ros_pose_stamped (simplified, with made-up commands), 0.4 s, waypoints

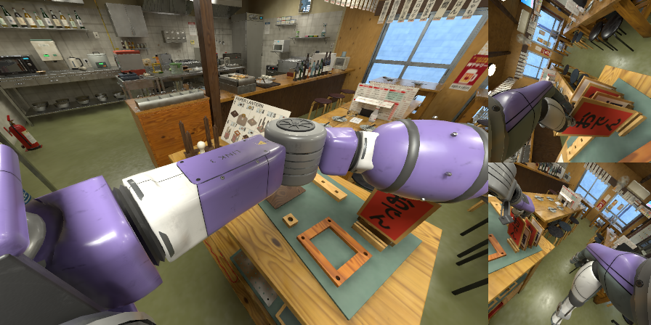R 421 -361 353, 0 0 -100, 100 0 0, 96, tips 15 -12 123, 21 106 124, 4 106 125, -13 107 122. L 621 -80 249, 23 45 -86, -93 36 -6, 0, tips 15 -43 124, 24 -54 125, 6 -55 125, -10 -42 56. Base. Head 40 37. Camera 133 56 555, 61 51 -60, 65 -76 0
right_pose: {position: {x: 0.4214, y: -0.3610, z: 0.3532}, orientation: {x: 0.707, y: 0.707, z: 0.001, w: 0.000}}
right_gripper: {position: 0.0960}
right_thumb: {thumb_x: 0.0150, thumb_y: -0.0120, thumb_z: 0.1231}
right_index: {index_x: 0.0211, index_y: 0.1057, index_z: 0.1242}
right_middle: {middle_x: 0.0040, middle_y: 0.1063, middle_z: 0.1253}
right_ring: {ring_x: -0.0125, ring_y: 0.1067, ring_z: 0.1216}
left_pose: {position: {x: 0.6209, y: -0.0799, z: 0.2485}, orientation: {x: -0.554, y: 0.790, z: 0.122, w: 0.231}}
left_gripper: {position: 0.0000}
left_thumb: {thumb_x: 0.0150, thumb_y: -0.0427, thumb_z: 0.1237}
left_index: {index_x: 0.0243, index_y: -0.0543, index_z: 0.1252}
left_middle: {middle_x: 0.0057, middle_y: -0.0551, middle_z: 0.1245}
left_ring: {ring_x: -0.0102, ring_y: -0.0424, ring_z: 0.0560}
base: {forward: 0.0000, left: 0.0000, turn_left: 0.000}
head: {pan: 0.702, tilt: 0.648}

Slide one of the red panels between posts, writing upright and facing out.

right_pose: {position: {x: 0.4207, y: -0.3606, z: 0.3536}, orientation: {x: 0.707, y: 0.707, z: 0.000, w: 0.000}}
right_thumb: {thumb_x: 0.0149, thumb_y: -0.0120, thumb_z: 0.1231}
left_pose: {position: {x: 0.6203, y: -0.0796, z: 0.2488}, orientation: {x: -0.554, y: 0.790, z: 0.122, w: 0.231}}
left_thumb: {thumb_x: 0.0237, thumb_y: -0.0890, thumb_z: 0.0895}
left_index: {index_x: 0.0173, index_y: -0.0289, index_z: 0.1109}
left_middle: {middle_x: 0.0046, middle_y: -0.0319, middle_z: 0.1098}
base: {forward: -0.0044, left: 0.0136, turn_left: -0.015}
head: {pan: 0.703, tilt: 0.647}
